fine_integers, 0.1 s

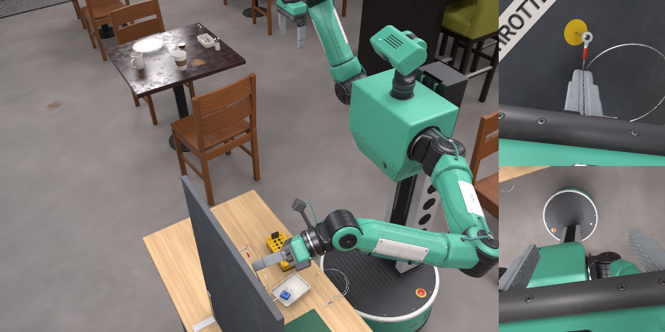R 380 -188 733, 0 0 -100, 0 -100 0, 110. L 805 427 527, 92 -23 -33, -40 -61 -68, 0. Base. Camera 1028 1004 1363, -27 -71 -65, -91 42 -7
37991,-18769,73272,31406,-1,-30,11000,80466,42682,52732,-20125,11684,-15906,0,0,0,0

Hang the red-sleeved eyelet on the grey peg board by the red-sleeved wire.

38007,-18772,73264,31420,-1,-21,11000,80451,42677,52750,-20126,11688,-15903,51,17,-7,-3
